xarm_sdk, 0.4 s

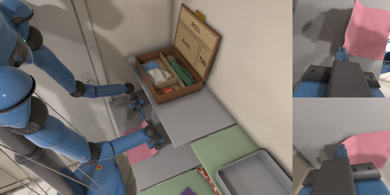R 517 -139 76, 20 7 -98, -98 2 -20, 2. L 515 97 84, 20 -55 -81, -98 -11 -17, 2. Base. Camera 303 -669 1196, 20 63 -75, 93 -36 -5
right.set_servo_cartesian([517.2, -138.8, 75.9, -168.3, 4.2, -90.3])
right.set_gripper_position(16)
left.set_servo_cartesian([514.7, 96.6, 84.4, -168.2, -33.9, -90.1])
left.set_gripper_position(17)
base.move(0.0, 0.0, 0.0)

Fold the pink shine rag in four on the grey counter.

right.set_servo_cartesian([548.6, -138.9, 75.6, -161.1, 4.2, -90.2])
right.set_gripper_position(2)
left.set_servo_cartesian([543.0, 96.3, 83.2, -160.6, -33.9, -90.3])
left.set_gripper_position(51)
base.move(-0.1, 0.0, 0.0)
